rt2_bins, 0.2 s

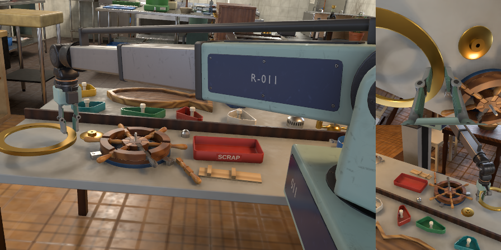R 713 -633 66, 0 0 -100, -74 -67 0, 26. Base. Camera 288 393 500, 5 -93 -36, -100 -7 7

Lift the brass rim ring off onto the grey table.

0 128 128 112 128 128 128 228 128 128 128
